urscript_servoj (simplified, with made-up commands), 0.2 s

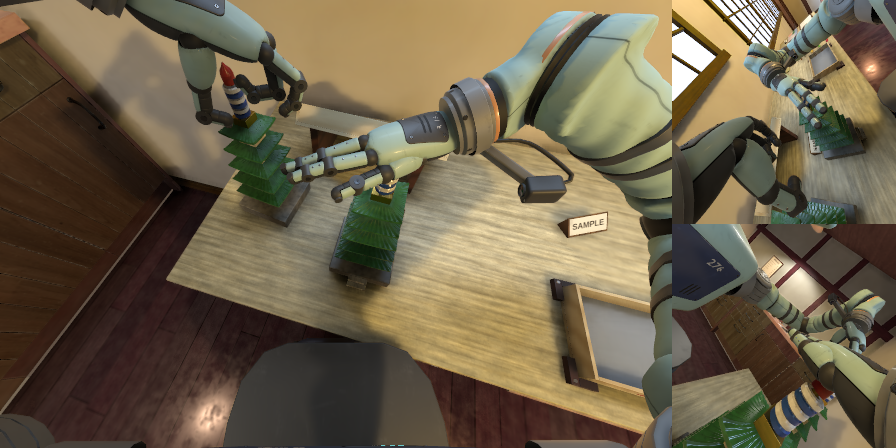R joints 73 60 -31 130 131 -63 -1, 369 -23 234, -6 45 -89, -13 88 45, 22, tips 47 87 63, 23 121 81, 4 124 92. L joints 98 66 -37 119 139 -95 35, 419 81 294, 1 0 -100, -24 97 0, 30, tips 12 -10 91, 13 -69 91, 5 -37 62. Torso joints 129. Base. Head 0 46. Camera 214 0 453, 47 0 -89, 0 -100 0
right: servoj([1.2687, 1.0533, -0.5346, 2.2706, 2.2802, -1.0976, -0.0253])
right: rq_move(184)
right: set_thumb([0.047, 0.087, 0.063])
right: set_index([0.023, 0.121, 0.081])
right: set_middle([0.004, 0.124, 0.092])
left: servoj([1.7141, 1.1551, -0.6507, 2.0811, 2.4276, -1.6584, 0.6097])
left: rq_move(161)
left: set_thumb([0.012, -0.010, 0.091])
left: set_index([0.013, -0.069, 0.091])
left: set_middle([0.005, -0.037, 0.062])
set_torso([0.129])
set_base([0.000, 0.000, 0.0000])
set_head([-0.0014, 0.7982])

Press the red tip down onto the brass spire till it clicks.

right: servoj([1.2318, 1.0395, -0.5337, 2.2716, 2.2642, -1.0814, -0.0502])
right: rq_move(180)
right: set_middle([0.004, 0.129, 0.086])
left: servoj([1.7200, 1.1537, -0.6517, 2.0748, 2.4315, -1.6626, 0.6095])
left: rq_move(160)
left: set_middle([0.006, -0.037, 0.062])
set_torso([0.128])
